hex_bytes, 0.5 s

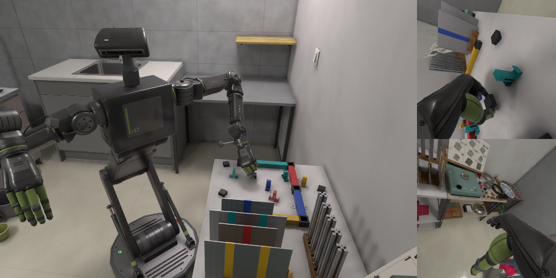R -431 485 511, 0 100 0, 61 0 -80, 96, tips 15 -12 123, 21 106 124, 4 106 125, -13 107 122, -28 104 102. L 204 769 996, 50 86 -6, 12 0 99, 15, tips 15 -25 124, 15 -64 126, 7 -45 62, -10 -43 56, -22 -41 51. Base. Camera 793, 0 50 87, 100 0 0

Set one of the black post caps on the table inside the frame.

7FF7FC7FF80080080000080080080080080080080080080080080080080080080080F7FE8327AB864833FE8800800800800800800800800800800800800800800800800800800
